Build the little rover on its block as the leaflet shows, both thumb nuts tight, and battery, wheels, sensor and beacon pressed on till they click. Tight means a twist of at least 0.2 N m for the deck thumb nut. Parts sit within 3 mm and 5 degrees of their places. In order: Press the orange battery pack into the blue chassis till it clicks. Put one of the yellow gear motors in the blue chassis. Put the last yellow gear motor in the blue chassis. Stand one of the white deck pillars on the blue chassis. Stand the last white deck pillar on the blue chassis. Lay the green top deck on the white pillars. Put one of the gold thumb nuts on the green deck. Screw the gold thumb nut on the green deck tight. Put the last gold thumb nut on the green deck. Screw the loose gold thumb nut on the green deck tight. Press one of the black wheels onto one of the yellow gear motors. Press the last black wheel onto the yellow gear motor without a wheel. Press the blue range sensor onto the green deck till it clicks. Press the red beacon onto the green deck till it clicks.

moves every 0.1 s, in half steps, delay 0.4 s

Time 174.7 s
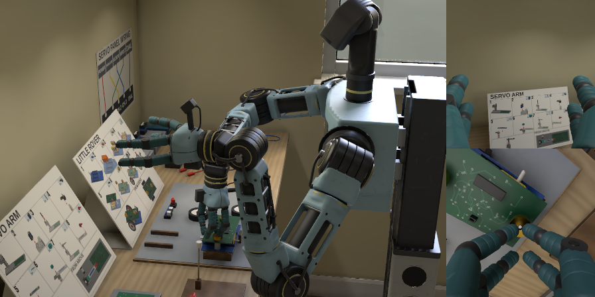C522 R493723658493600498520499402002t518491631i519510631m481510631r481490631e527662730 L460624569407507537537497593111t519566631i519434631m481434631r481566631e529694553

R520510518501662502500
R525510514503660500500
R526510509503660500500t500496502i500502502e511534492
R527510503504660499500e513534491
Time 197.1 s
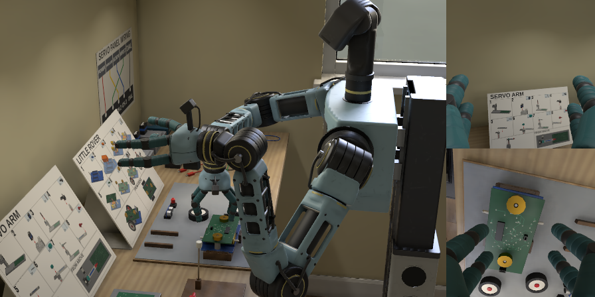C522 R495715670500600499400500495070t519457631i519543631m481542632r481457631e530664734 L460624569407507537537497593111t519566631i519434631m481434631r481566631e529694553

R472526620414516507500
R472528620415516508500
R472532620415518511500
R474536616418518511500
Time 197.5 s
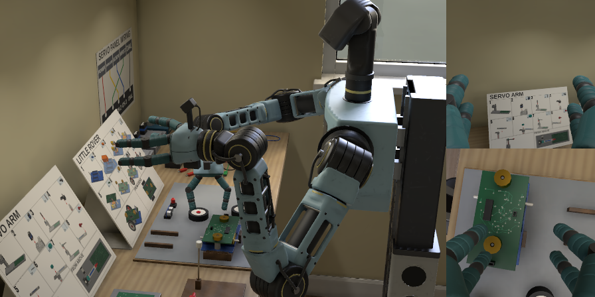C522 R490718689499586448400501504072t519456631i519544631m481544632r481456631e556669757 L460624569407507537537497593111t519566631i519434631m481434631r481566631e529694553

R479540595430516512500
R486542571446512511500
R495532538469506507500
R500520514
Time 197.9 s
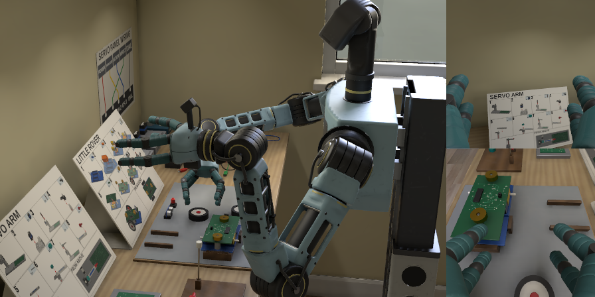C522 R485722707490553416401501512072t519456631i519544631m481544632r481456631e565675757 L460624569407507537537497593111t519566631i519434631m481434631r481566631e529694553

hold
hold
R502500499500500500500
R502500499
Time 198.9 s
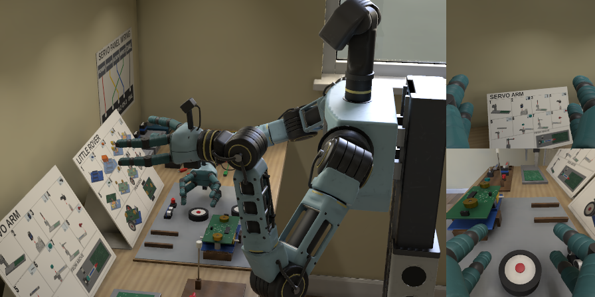C522 R483727717484531406401500517072t519456631i519544631m481544632r481456631e561682751 L460624569407507537537497593111t519566631i519434631m481434631r481566631e529694553

R503524498
hold
hold
Rt500511500i500488500m500489500r500511500
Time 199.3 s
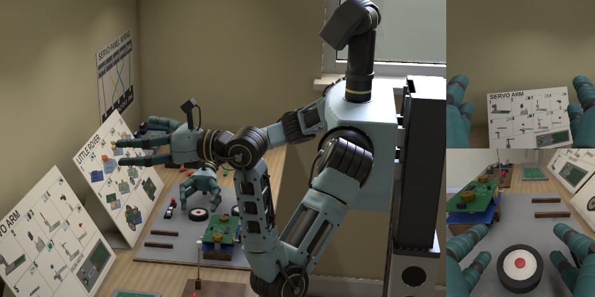C522 R483732716484530406401500517072t519456631i519544631m481544632r481456631e559684749 L460624569407507537537497593111t519566631i519434631m481434631r481566631e529694553

hold
Rt500511500i500488500m500489500r500511500
Rt500504499i500493499m500494499r500507499
Rt500513497i500479495m500477495r500523495
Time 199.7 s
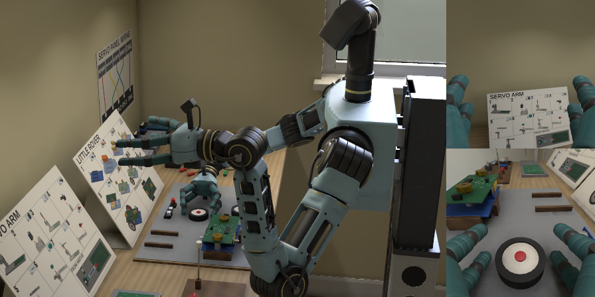C522 R483735716483530406402500518072t519456631i519544631m481544632r481456631e558685748 L460624569407507537537497593111t519566631i519434631m481434631r481566631e529694553

Rt500523492i500465487m500461486r500539486
Rt500521493i500468487m500461486r500539486
Rt500491503i500514504m500496500r500504501
Rr500504501
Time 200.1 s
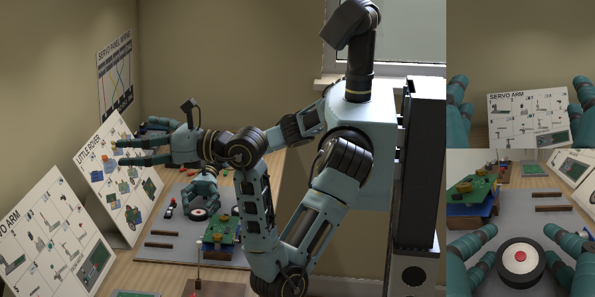C522 R483735716483531406402500518047t519468631i519531631m481536632r481464631e558685748 L460624569407507537537497593111t519566631i519434631m481434631r481566631e529694553

Rt500483505r500505500
Rm500494500r500508500
Ri500505500m500493499r500509499
Rm500492499r500510499
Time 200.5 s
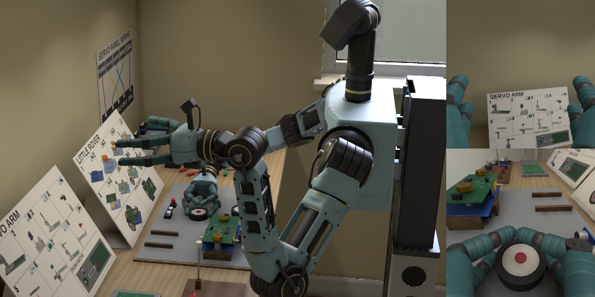C522 R483735716483531406402500518014t519480628i519511626m481534631r481464631e558685748 L460624569407507537537497593111t519566631i519434631m481434631r481566631e529694553

Rm500491499r500510499
Rm500490499r500511499
Rr500512498
Rm500489498r500512498
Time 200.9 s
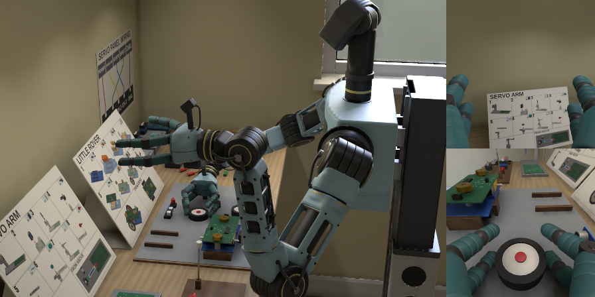C522 R483735716483531406402500518045t519469631i519531631m481535632r481465632e558685748 L460624569407507537537497593111t519566631i519434631m481434631r481566631e529694553

Rm500488498r500513498
Rm500487498r500513498
Rr500514497
Rm500486498
R503498498m500485498r500515497
Rm500484497r500515497
Rr500516497
R502498499m500483497r500517497
Rm500482497
Rr500518497
R502494499m500481497
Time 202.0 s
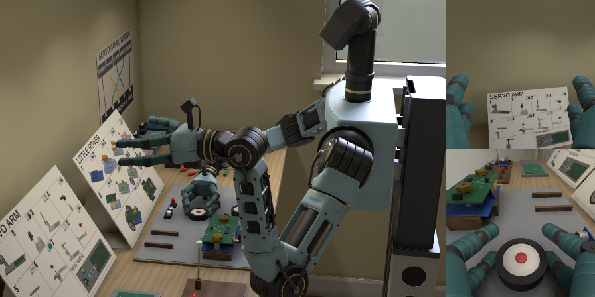C522 R483735716483531406402500518046t519469631i519531631m481535631r481466631e558685748 L460624569407507537537497593111t519566631i519434631m481434631r481566631e529694553

R502476499m500480496r500519496e505486514
R502452499
R503430500m500479496r500520496
R504416499500498500500m500478496r500521496
R505410494504494499500
R510408486509488499500m500477495r500522496
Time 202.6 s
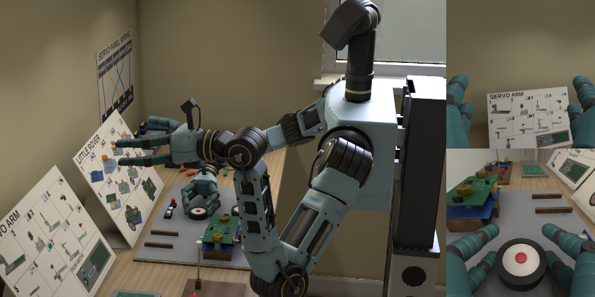C522 R483734716483531406402500518046t519469631i519531631m481535631r481466631e559684748 L460624569407507537537497593111t519566631i519434631m481434631r481566631e529694553

R519418467523476498500
R529434448535464497500m500476495r500523495
R538454432546452499500
R543472426553446502500m500475494r500524495
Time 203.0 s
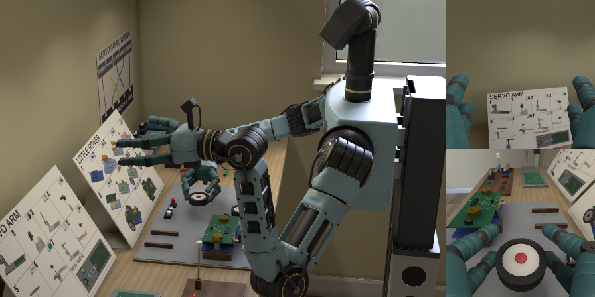C522 R483719715485533407401500515046t519469631i519531631m481534631r481466631e564678755 L460624569407507537537497593111t519566631i519434631m481434631r481566631e529694553

R546486423556444507500
R550494421557442511500m500475494r500525494e453474489
R552498422555442515500m500474494r500526494
R554498423555442520500
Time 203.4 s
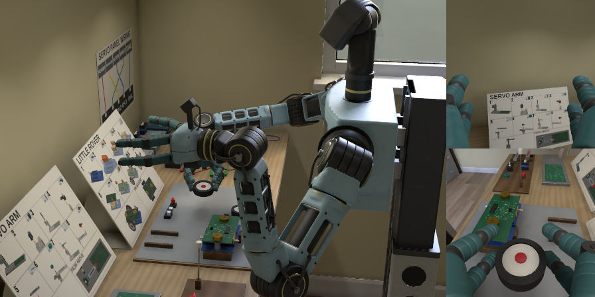C522 R488711707503550413400499497046t519469631i519531631m481534631r481466631e563673758 L460624569407507537537497593111t519566631i519434631m481434631r481566631e529694553

R555498425553442524500m500473493r500527493
R555500425551442528500
R556500427547442533500m500472493r500528493
R557502428544442535500
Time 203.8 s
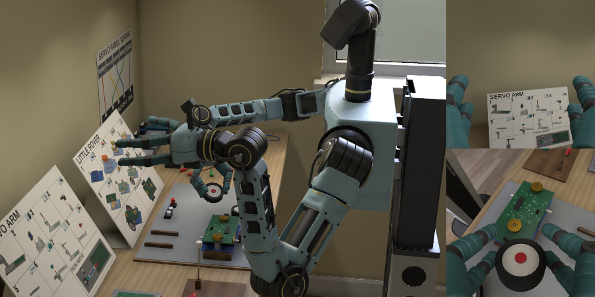C522 R497711693524577441408499461046t519469631i519531631m481534631r481466631e555668756 L460624569407507537537497593111t519566631i519434631m481434631r481566631e530694553

R558502430540442540500m500471492r500529492
R559504431539442541500r500530492
R559510434534444545500
R558516437531444547500m500470492r500531492
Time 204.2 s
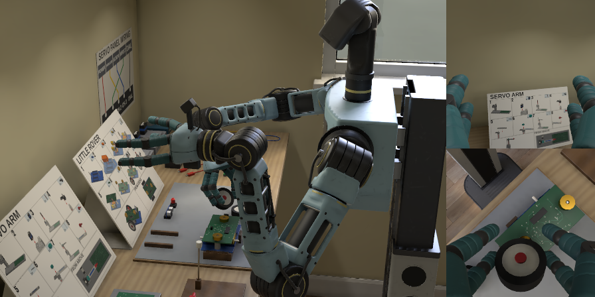C522 R506711682523594474425499434046t519469631i519531631m481534631r481466631e547667751 L460624569407507537537497593111t519566631i519434631m481434631r481566631e530694553

R558530440526444550500e458506451
R556548441521444551500m500469491r500532491
R549574448516450547500
R542594458509458538500m500468491
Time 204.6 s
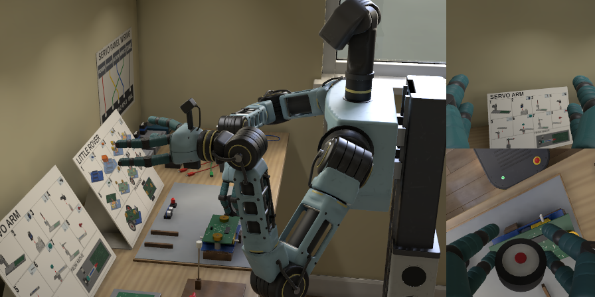C522 R515713672503600499450500413046t519469631i519531631m481534631r481466631e539667744 L460624569407507537537497593111t519566631i519434631m481434631r481566631e530694553

R529592475506474525500r500533490
R516574489502486513500m500468490
R508546497m500467490r500534490
hold
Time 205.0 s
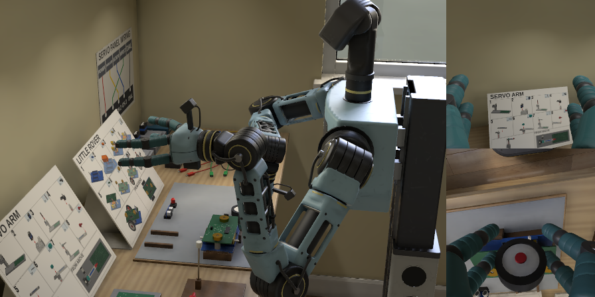C522 R521722664478597506474500403046t519469631i519531631m481534631r481466631e535669738 L460624569407507537537497593111t519566631i519434631m481434631r481566631e529694553

R502508503r500534489
Rm500466489r500535489
hold
Rm500465489r500536488
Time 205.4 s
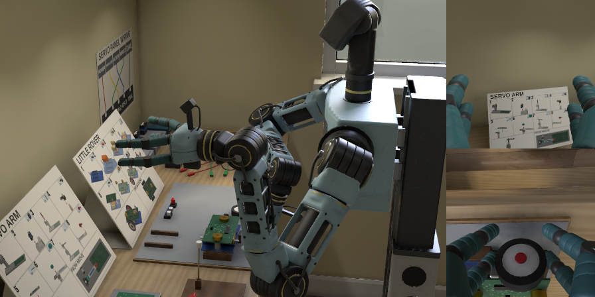C522 R524733661469595506483500401046t519469631i519531631m481534631r481466631e535675734 L460624569407507537537497593111t519566631i519434631m481434631r481566631e529694553

hold
R500500500m500464488
R490504502r500537487
R479508505
R475508506m500463487
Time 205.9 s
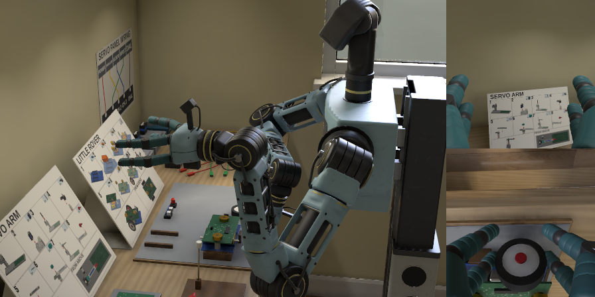C522 R524733662469595505483500401046t519469631i519531631m481534631r481466631e535675735 L460624569407507537537497593111t519566631i519434631m481434631r481566631e529694553

R477506506r500538487
R482502505
R486500505m500462486r500539486
R490498502
hold
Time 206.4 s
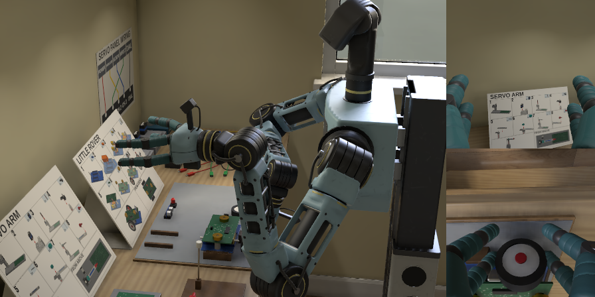C522 R520735662469595506483500401046t519469631i519531631m481534631r481466631e536674735 L460624569407507537537497593111t519566631i519434631m481434631r481566631e529694553

Rm500461486r500540485
hold
hold
R497500502m500460485
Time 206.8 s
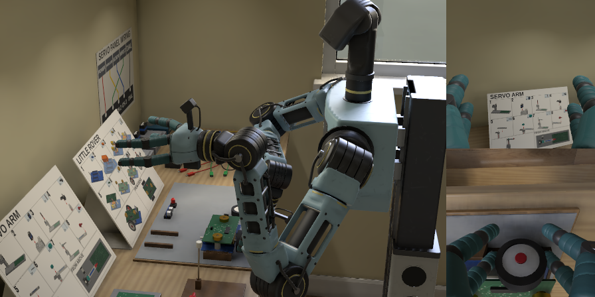C522 R518735662469595505483500401046t519469631i519531631m481533631r481467631e536674735 L460624569407507537537497593111t519566631i519434631m481434631r481566631e529694553

R492500503r500541485
R492500503
hold
Rm500459484
hold
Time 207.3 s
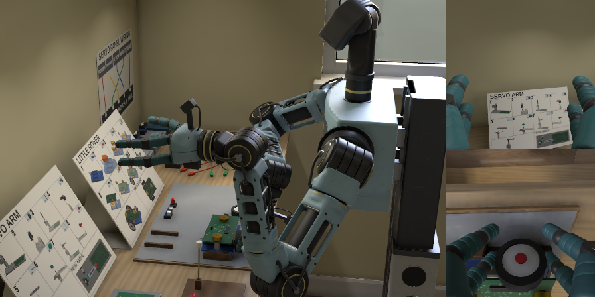C522 R517735663469595505483500401046t519469631i519531631m481533631r481467631e535674735 L460624569407507537537497593111t519566631i519434631m481434631r481566631e529694553

hold
R501500502
hold
hold
hold
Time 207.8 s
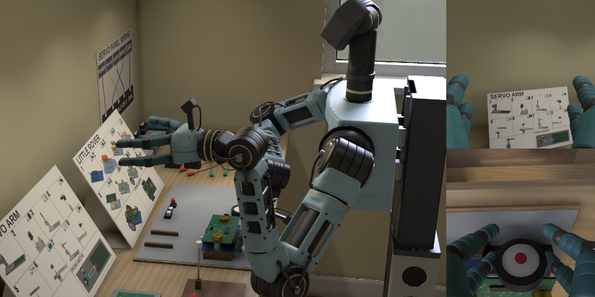C522 R517735663469595505483500401046t519469631i519531631m481533631r481466631e535674736 L460624569407507537537497593111t519566631i519434631m481434631r481566631e529694553

hold
R501500502
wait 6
Rt500494500i500505500m500464487r500536487
Rt500486500i500514500m500472492r500528492
Rm500474493r500526493
Rm500476494r500525494
Rm500478495r500523495
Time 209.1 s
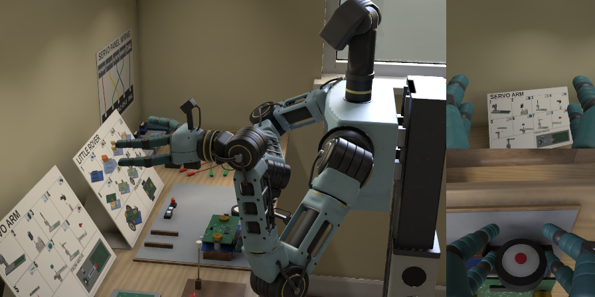C522 R517735663469595505483500401046t519469631i519531631m481533631r481466631e536674736 L460624569407507537537497593111t519566631i519434631m481434631r481566631e529694553

Rm500480496r500521495
Rm500482496r500519496
Rm500484497r500517497
Rm500486498r500515497
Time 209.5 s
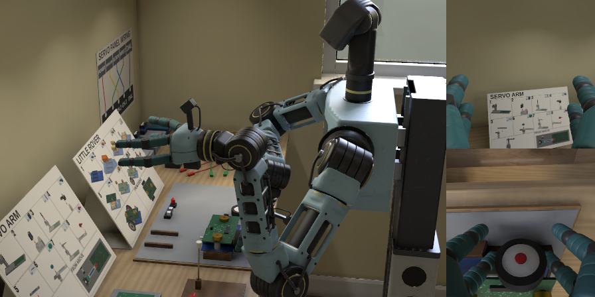C522 R517735663469595506483500401073t519455631i519544631m481534631r481466631e536674736 L460624569407507537537497593111t519566631i519434631m481434631r481566631e529694553

Rm500488498r500513498
Rm500490499r500511498
Rm500492499r500509498
Rm500493499r500507499
Rm500495500r500505499
Rm500497500r500503500
Rm500499500r500501500
Rm500501500r500499500
Rm500503500r500497500
Rm500504500r500496500
Rm500506500r500494500
Rm500507500r500493500
Rr500494500
R503498500m500504500
R507486500
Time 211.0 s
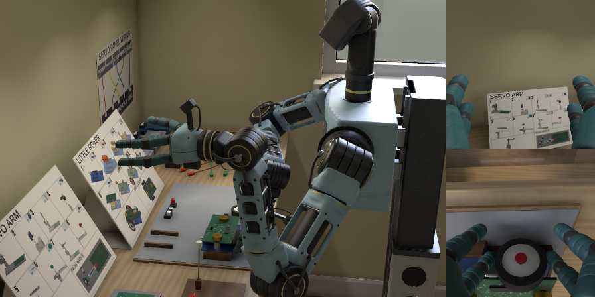C522 R517735663469595505483500401073t519455631i519545631m481539631r481461631e536674736 L460624569407507537537497593111t519566631i519434631m481434631r481566631e529694553

R509470499
R509446499
R506426501499502498500i500499500
R502416510498508490500
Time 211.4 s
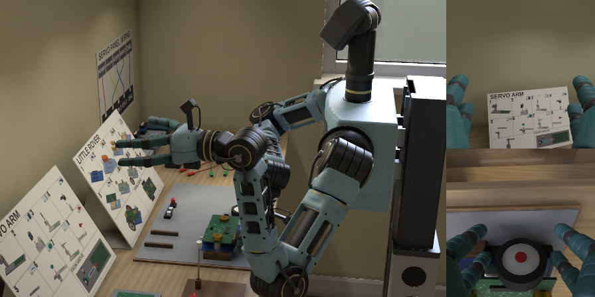C522 R517735663469595505483500401073t519455631i519545631m481544631r481456631e536674736 L460624569407507537537497593111t519566631i519434631m481434631r481566631e529694553

R500418524495516479500
R498436543490530465500
R496460561486542452500
R495482572480550443500
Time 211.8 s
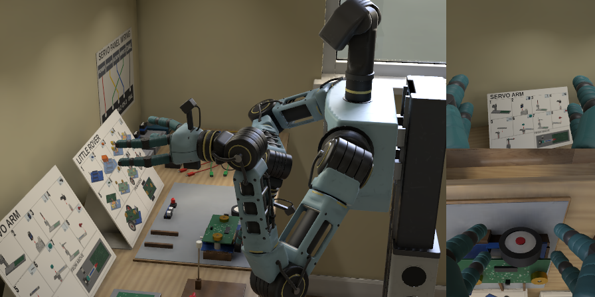C522 R518726662470595505483500402073t519455631i519545631m481545631r481455631e535672736 L460624569407507537537497593111t519566631i519434631m481434631r481566631e529694553

R494494578473552441500
R493500581468554444500
R491502582465554446500
R491502585462554449500
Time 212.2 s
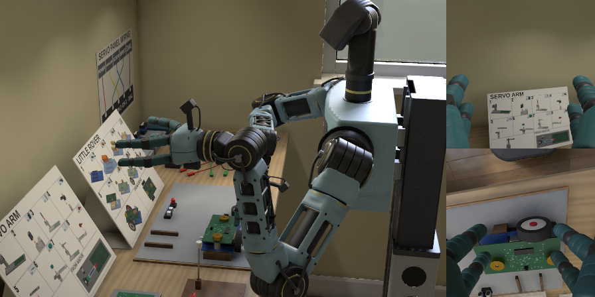C522 R518716671494600502463500407073t519455631i519544631m481545631r481455631e539667744 L460624569407507537537497593111t519566631i519434631m481434631r481566631e529694553

R490504587458554451500
R492506589453554455500
R493508591450554460500
R494508592448554464500
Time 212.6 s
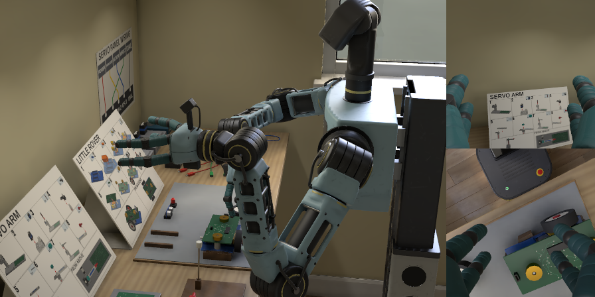C522 R517716683523595481437499422073t519455631i519544631m481545631r481455631e551667755 L460624569407507537537497593111t519566631i519434631m481434631r481566631e529694553

R495510594445554467500
R498510594443554471500
R499514596442552477500
R501522595440552481500e542504507
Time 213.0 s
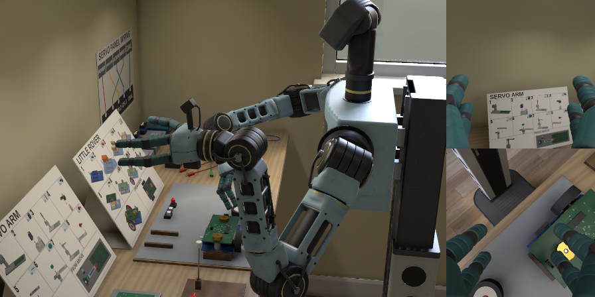C522 R516717697534578448416500445073t519455631i519544631m481545631r481455631e564666761 L460624569407507537537497593111t519566631i519434631m481434631r481566631e529694553

R503534591441550485500
R503546571454540491500
R502554545471528496500
R504542519
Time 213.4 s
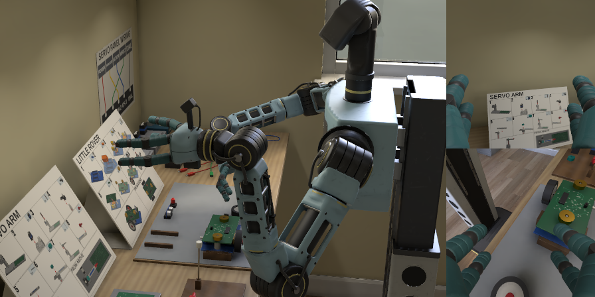C522 R515719712524551418404500472073t519455631i519544631m481545631r481455631e574666764 L460624569407507537537497593111t519566631i519434631m481434631r481566631e529694553

hold
R502508499
R502502499500500500500
hold
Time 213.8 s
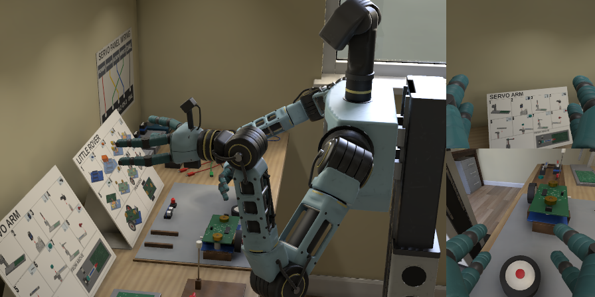C522 R515726721509531405400500491073t519455631i519544631m481545631r481455631e575670763 L460624569407507537537497593111t519566631i519434631m481434631r481566631e529694553

hold
hold
R500516497
R502532496
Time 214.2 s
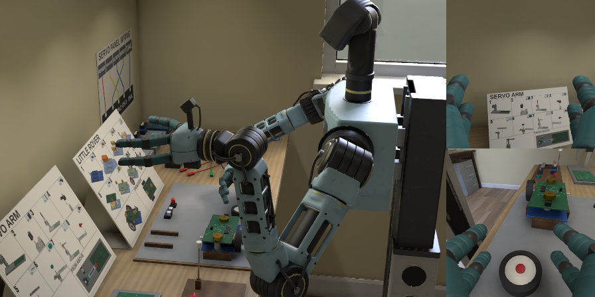C522 R515727721508531405400500491073t519455631i519544631m481545631r481455631e575671762 L460624569407507537537497593111t519566631i519434631m481434631r481566631e529694553

R502546496
R503546498
R503532498
hold
hold
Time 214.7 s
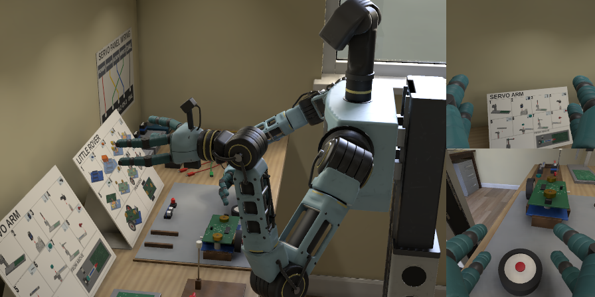C522 R515730721508531405400500491073t519455631i519544631m481545631r481455631e573673761 L460624569407507537537497593111t519566631i519434631m481434631r481566631e529694553

Rt500506500i500494500m500495500r500506500
R502500499t500512500i500487500m500489500r500512500
Rt500512500m500489500r500512500
Rt500505500i500495500m500490500r500505500
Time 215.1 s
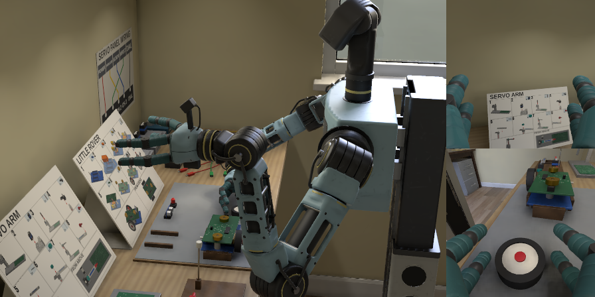C522 R515735721509530405400500491073t519455631i519544631m481545631r481455631e572675760 L460624569407507537537497593111t519566631i519434631m481434631r481566631e529694553

Rt500504500i500496500m500495500r500499500
Ri500495499m500495499r500505499
Rt500511498i500483497m500483497r500519497
Rt500519495i500471491m500470491r500533491
